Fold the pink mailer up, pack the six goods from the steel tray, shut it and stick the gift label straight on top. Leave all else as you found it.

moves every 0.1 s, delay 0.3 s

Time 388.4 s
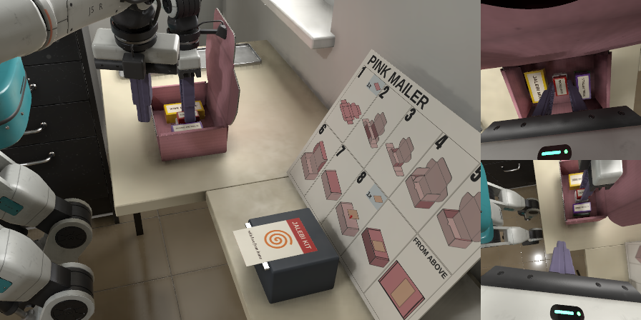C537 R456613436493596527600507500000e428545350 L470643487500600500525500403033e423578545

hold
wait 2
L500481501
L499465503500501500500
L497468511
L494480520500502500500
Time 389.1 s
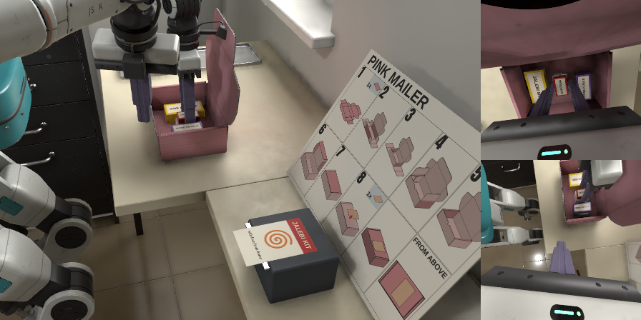C537 R456613435493596527600507500000e428545350 L470643487500600500525500403040e423578546

L490490531500504500500
L487496539500505500500
L486500544500505501500e480500537
L486501547501505501500e476498538
L485500547501505500500
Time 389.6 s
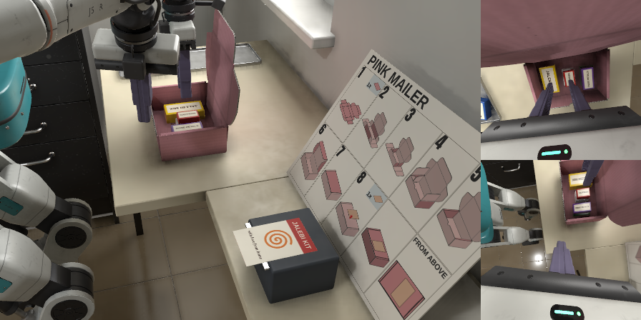C537 R456613435493596527600507500000e428545350 L467630496501600500522500402040e420572554

L485500546500505501526
L483501544500505501500
L481502542500505501500
L478503540501505501500
L475504540501505501500
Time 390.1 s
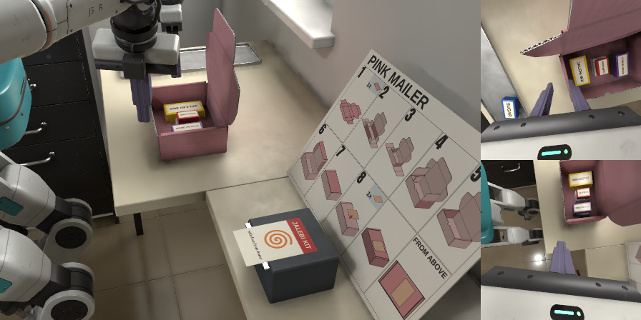C537 R456613435493596527600507500000e428545350 L459630522501600500512500401040e407573575

L473504540500505500500e461497525
L472504540500505500500
L472504540500505501500
L472504540500506501500
L472504541501506500500
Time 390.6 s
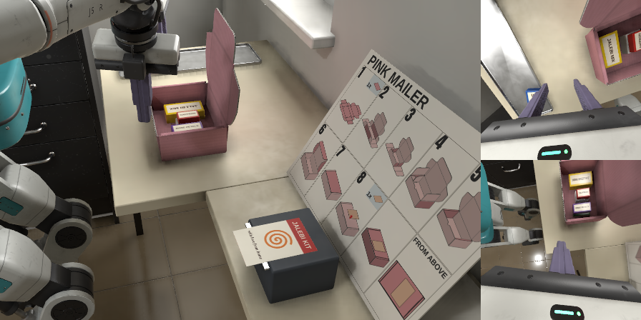C537 R456613435493596527600508500000e428545350 L447632545500600500502500400066e387574590

L474504538501505500500
L485503523
hold
L500500500
hold
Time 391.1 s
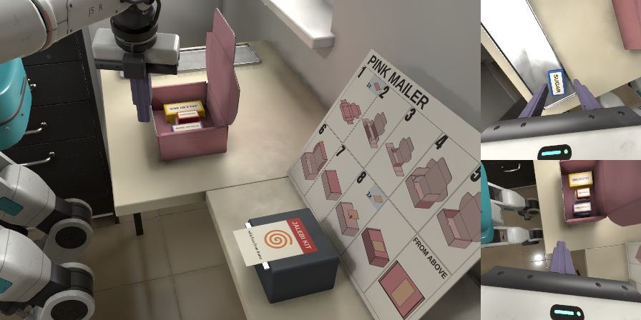C537 R456613436493596527600507500000e428545350 L431634567501600500491500400066e363574599

L500502500
L501513500
L501524499
L500528499
L500528500
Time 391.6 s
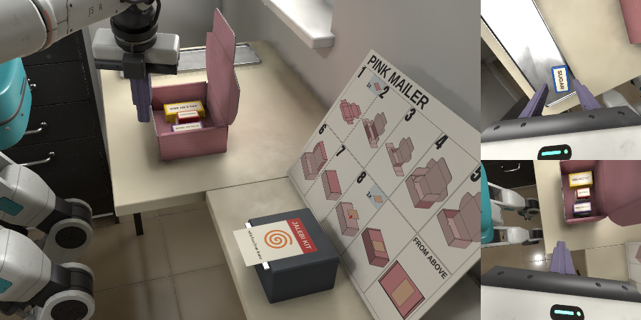C537 R456613435493596527600507500000e428545350 L430634569501600500491500400066e361574599

L500521500500500500500
L500512500
L500505500
hold
hold
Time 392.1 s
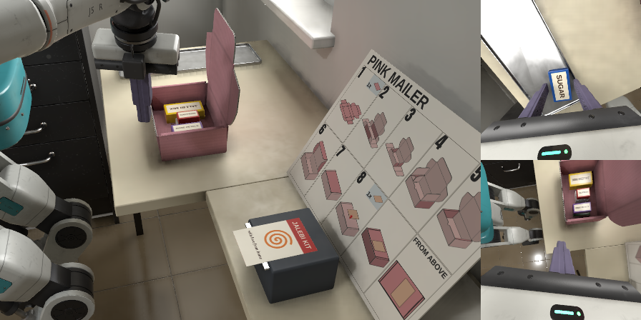C537 R456613436493596527600507500000e428545350 L430648569500600500491500400066e362578599

L500500500500500500478
hold
hold
hold
hold
hold
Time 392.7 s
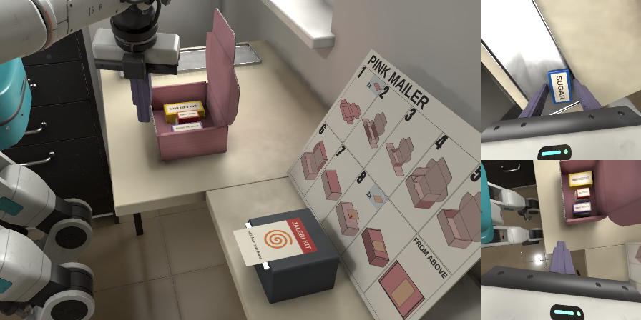C537 R456613435493596527600507500000e428545350 L430649569500600500491500400064e361578599

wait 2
L501482499
L502465497e504489500
L507467490500498500500e511488499
L514478482500497500500
L521486472500496501500
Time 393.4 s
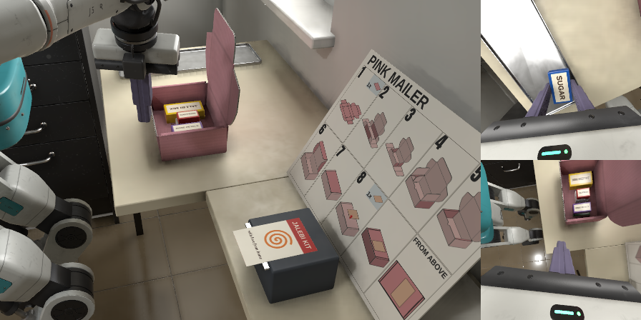C537 R456613436493596527600507500000e428545350 L431644568500600500491500400049e362577599

L526490464500494500500
L528491461500493500500
L529491460500494499500
L529492460500494499500
L529492460500494500500
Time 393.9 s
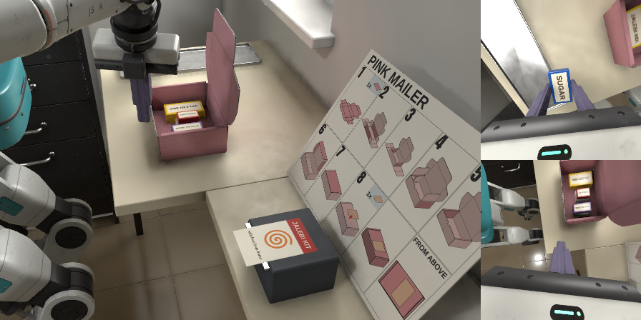C537 R456613435493596527600507500000e428545350 L441634554500600500499500400049e376574595

L526493460499494500500e535495475
L523494460499494499500e532493474
L519496458500494499500
L516498456500494499500
L515498455500494499500
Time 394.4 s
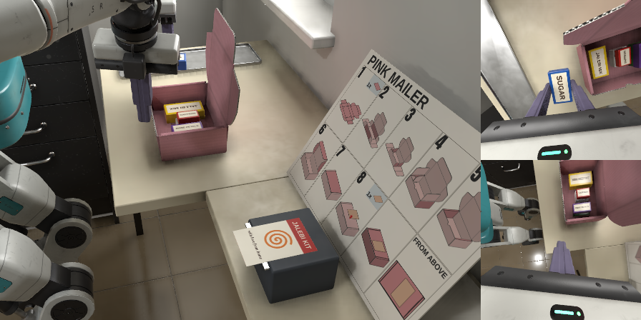C537 R456613436493596527600507500000e428545350 L456630531499600500511500401049e399573582

L514500457500494499500
L511506465500495499500
L508513474499497500500
L504526486499498500500
L502534495
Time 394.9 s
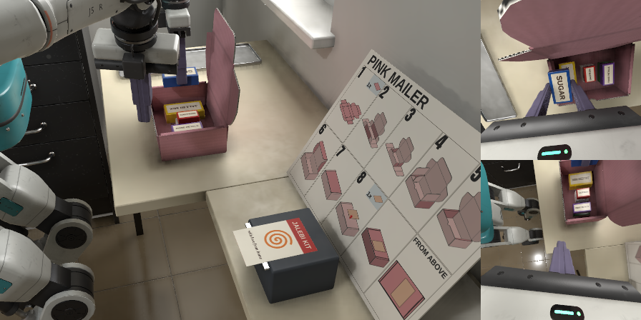C537 R456613435493596527600507500000e428545350 L465629507500600501523501403049e415572564

L500527498
L500514499500500500515e499504500
L500505500500500500507
hold
hold
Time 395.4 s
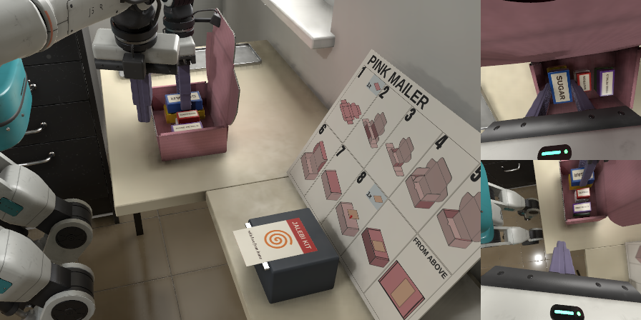C537 R456613436493596527600507500000e428546350 L466642502500600500525500403049e417579558

hold
hold
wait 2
L500478500
R501497502 L499458501500502499500
R509484514500498499500 L495465503498513496500
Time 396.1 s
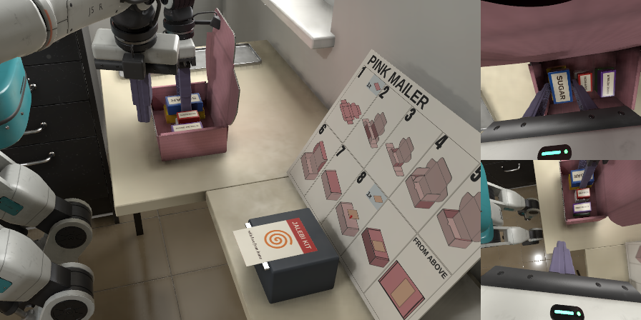C537 R456613435493596527600507500000e428545350 L466643502500600500525500403056e417579558

R518470527500496498500 L491483506496523494460
R521464533501495498500 L490493508495527493460
R521463533501495497500 L489495508496529493460e482500525
R521464532502495497500 L488495508496529493500
R520466533502495498500 L488495508495528493460
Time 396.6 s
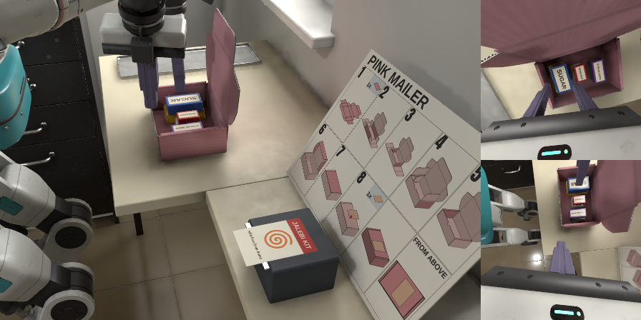C537 R461606442493596527600506503000e432540356 L464630503505600497507496400056e415573564

R520472534501496498500e510485536 L488497508495528493476
R519477536501496497500e508487538 L488499508496528493500
R519482538502496497500e510492539 L489501507496528492500
R520487540502496498500e511495541 L490504507495528493500
R522492538502496497500 L491507506495528493500
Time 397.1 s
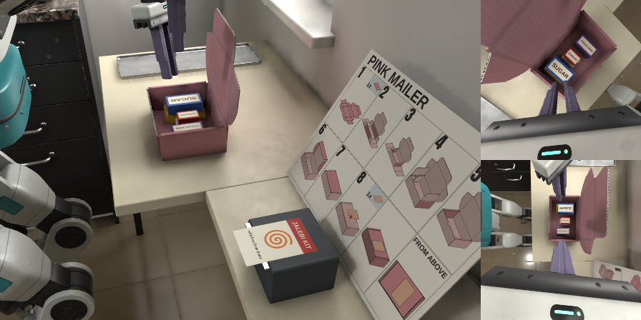C537 R472587460494596528599502513000e440530375 L458627508514597482452491413016e403576578

R525497534501496497500 L492510506496529492500
R533503528501496497500 L493512505496529492500
R537507523502496498500 L495513504496526493500
R525506513 L497509503497516496500
hold
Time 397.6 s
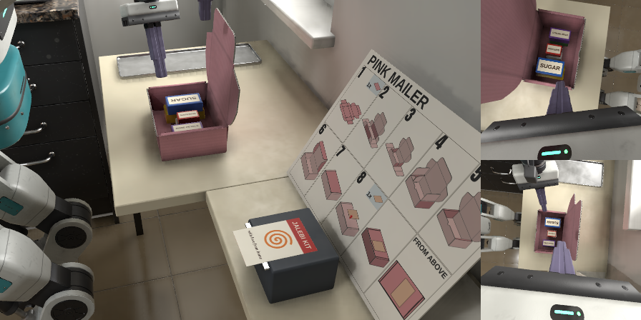C537 R484580481496595530598498521000e446528399 L452630511514593466413496451000e391581587

hold
hold
R500507499500500499500e499498495 L501505500
R500513498e500500493 L501509499
R499512498 L500510499
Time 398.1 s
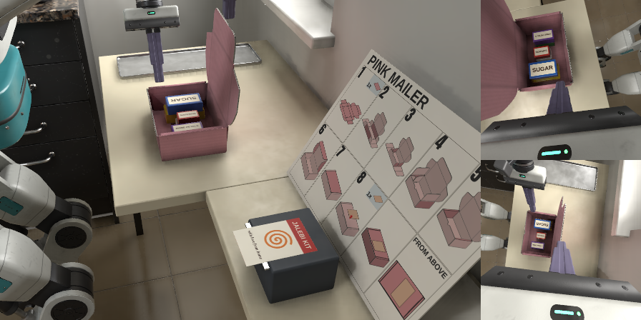C537 R494582487496595531597496525000e449533410 L450633512511590459403500475000e387585589

R499509499 L500508499
R495506499
R492506498 L499507501
R486506496
R482507495
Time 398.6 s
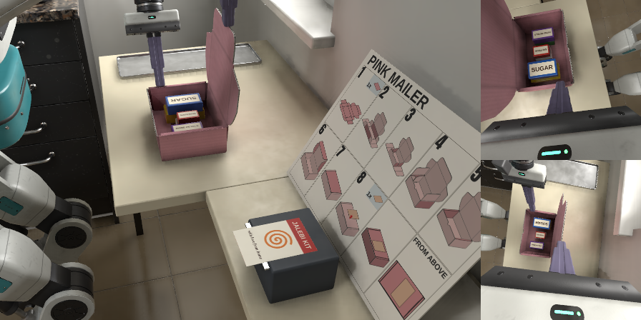C537 R494586486497595532597494525000e450533407 L451636512511590459403501475000e387586589

R481508495
R482509495e496495488
R489510497
R495511499
R498513499
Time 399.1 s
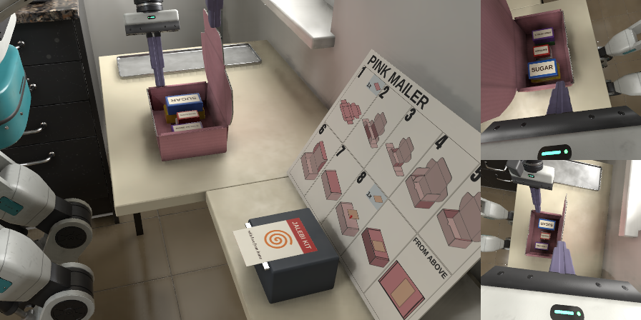C537 R486586484498595532597494525000e448532400 L451636512512590458403501475000e386586589

R498516499
R494521499
R491527498
R490533497
R490530497
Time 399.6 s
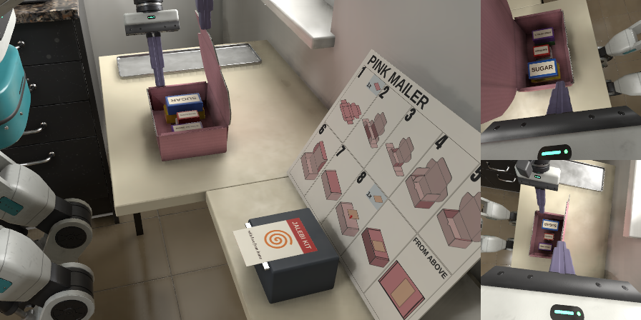C537 R482587483498595532597493525000e447530396 L451636512512590458403501475000e386586589

R493527498
R497524499e502504498
R499516500 Le502497499
hold
hold
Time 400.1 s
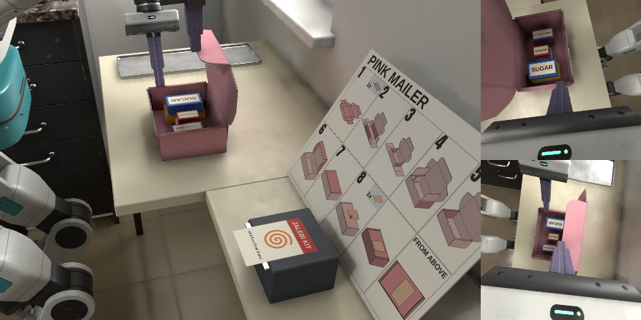C537 R477599482497595532597495525000e448534392 L451636512512590458403501475000e386586589

hold
R505484498498500501500
R509466494497500502540 L500504502501500501540
R513465487497500503500 L500488511503500502500
R518472480497500503500e497494502 L502469520505500503500
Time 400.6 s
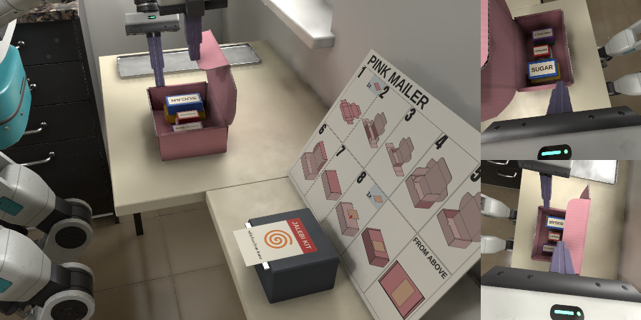C537 R476603482497595531597495525000e448534392 L451636512511590458403501475000e386585589

R522480474497500502500e498496500 L508457522505500503500
R524487469497500502500e500501498 L512457520505501504500
R527496466497500502500e503506497 L515456519505501504500
R527503466497500502500e504508498 L517456519505500503500
R523512472497500502500e505509500 L517459518504500503500
